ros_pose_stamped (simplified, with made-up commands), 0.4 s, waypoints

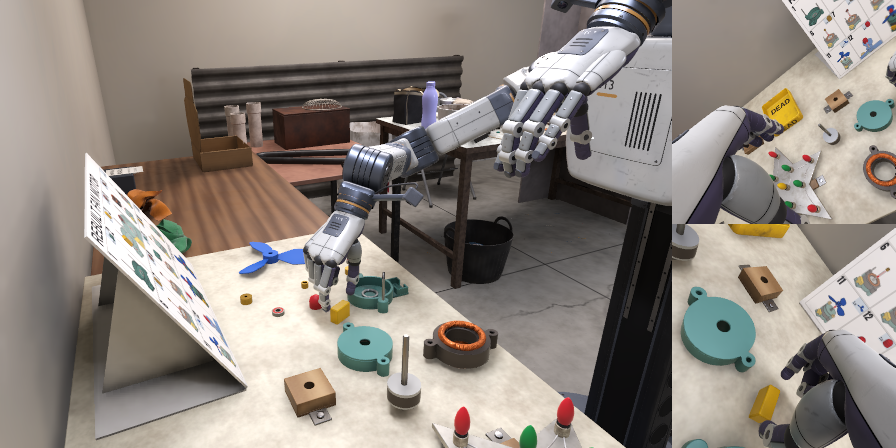R 667 -60 46, 0 0 -100, 89 46 0, 31, tips 15 15 124, 15 78 126, 6 44 74, -10 40 66, -21 39 59. L 511 185 323, 0 0 -100, -100 0 0, 96, tips 15 12 123, 21 -106 124, 4 -106 125, -13 -107 122, -28 -104 102. Base. Camera 942 578 462, -36 -85 -38, -92 40 -2
right_pose: {position: {x: 0.6669, y: -0.0595, z: 0.0463}, orientation: {x: 0.519, y: 0.855, z: 0.002, w: 0.001}}
right_gripper: {position: 0.0308}
right_thumb: {thumb_x: 0.0151, thumb_y: 0.0150, thumb_z: 0.1240}
right_index: {index_x: 0.0147, index_y: 0.0782, index_z: 0.1257}
right_middle: {middle_x: 0.0063, middle_y: 0.0436, middle_z: 0.0741}
right_ring: {ring_x: -0.0099, ring_y: 0.0403, ring_z: 0.0661}
right_little: {little_x: -0.0208, little_y: 0.0392, little_z: 0.0594}
left_pose: {position: {x: 0.5114, y: 0.1854, z: 0.3225}, orientation: {x: 0.707, y: -0.707, z: 0.000, w: 0.000}}
left_gripper: {position: 0.0960}
left_thumb: {thumb_x: 0.0151, thumb_y: 0.0120, thumb_z: 0.1231}
left_index: {index_x: 0.0211, index_y: -0.1057, index_z: 0.1242}
left_middle: {middle_x: 0.0040, middle_y: -0.1062, middle_z: 0.1253}
left_ring: {ring_x: -0.0125, ring_y: -0.1069, ring_z: 0.1215}
left_little: {little_x: -0.0281, little_y: -0.1044, little_z: 0.1022}
base: {forward: 0.0000, left: 0.0000, turn_left: 0.000}

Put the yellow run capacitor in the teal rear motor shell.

right_pose: {position: {x: 0.6651, y: -0.0579, z: 0.0278}, orientation: {x: 0.528, y: 0.849, z: 0.001, w: 0.001}}
right_gripper: {position: 0.0309}
right_thumb: {thumb_x: 0.0153, thumb_y: 0.0148, thumb_z: 0.1240}
right_index: {index_x: 0.0152, index_y: 0.0783, index_z: 0.1249}
right_middle: {middle_x: 0.0063, middle_y: 0.0436, middle_z: 0.0735}
right_ring: {ring_x: -0.0100, ring_y: 0.0403, ring_z: 0.0663}
right_little: {little_x: -0.0204, little_y: 0.0393, little_z: 0.0594}
left_pose: {position: {x: 0.5114, y: 0.1854, z: 0.3224}, orientation: {x: 0.707, y: -0.707, z: 0.000, w: 0.000}}
base: {forward: 0.0001, left: 0.0000, turn_left: 0.000}
